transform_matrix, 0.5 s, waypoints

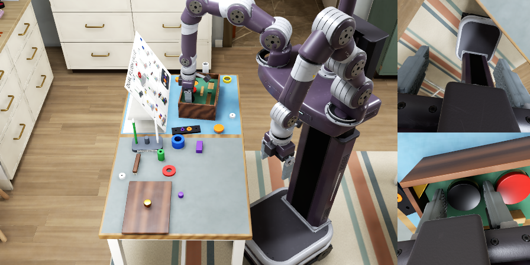R 275 -474 894, -1 1 -100, -64 -77 0, 53. L 352 192 1117, -1 0 -100, 0 -100 0, 94. Base. Camera 1059 844 2190, -38 -60 -70, -84 54 0
right matrix: 0.769 -0.639 -0.007 0.275 -0.639 -0.769 0.006 -0.474 -0.009 0.000 -1.000 0.894; gripper: 0.053
left matrix: 1.000 -0.001 -0.006 0.352 -0.001 -1.000 0.000 0.192 -0.006 0.000 -1.000 1.117; gripper: 0.094
base: 0.000 0.000 0.000

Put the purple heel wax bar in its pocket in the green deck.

right matrix: 0.770 -0.638 -0.001 0.276 -0.638 -0.770 0.001 -0.471 -0.001 0.000 -1.000 0.918; gripper: 0.051
left matrix: 1.000 -0.001 -0.005 0.352 -0.001 -1.000 0.000 0.192 -0.005 0.000 -1.000 1.117
